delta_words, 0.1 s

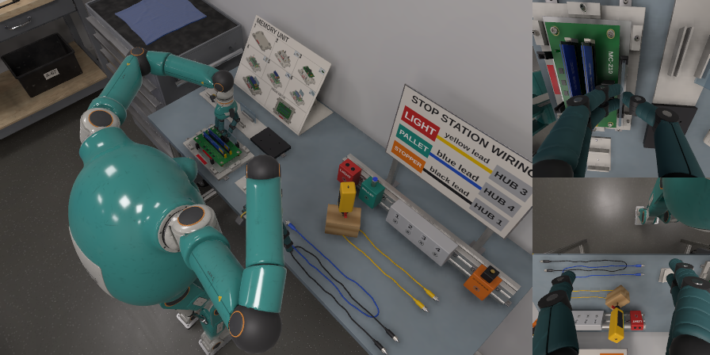R -34 914 523, 0 100 1, -68 0 73, 126, tips 0 -75 146, 12 74 147, -12 74 147. L -190 1138 1070, -4 100 -2, 77 5 64, 0, tips 0 8 144, 12 -6 146, -12 -7 146. Base. Camera 1206, -3 80 60, 100 4 0

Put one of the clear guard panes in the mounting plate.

R right 0i500500500m500500500 L down 1 tipaway 0t500501500i500499500m500499500 B500500500
